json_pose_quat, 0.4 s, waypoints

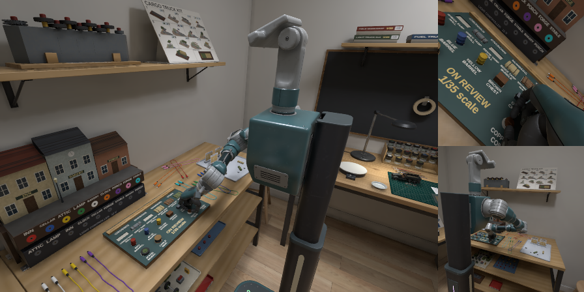R 381 67 23, 0 0 -100, 99 16 0, 6, tips 17 31 107, 18 60 108, 6 44 64, -10 42 57, -22 41 51. Base. Camera -118 651 680, 48 -78 -40, -85 -53 2
{"arm": {"position": [0.381, 0.067, 0.023], "rotation": [0.002, -0.647, -0.762, -0.001], "gripper": 0.006, "thumb": [0.017, 0.031, 0.107], "index": [0.018, 0.060, 0.108], "middle": [0.006, 0.044, 0.064], "ring": [-0.010, 0.042, 0.057], "little": [-0.022, 0.041, 0.051]}, "base": [0.000, 0.000, 0.000]}

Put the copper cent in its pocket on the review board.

{"arm": {"position": [0.380, 0.068, 0.018], "gripper": 0.000, "thumb": [0.017, 0.035, 0.105], "index": [0.019, 0.055, 0.105], "little": [-0.021, 0.041, 0.051]}}
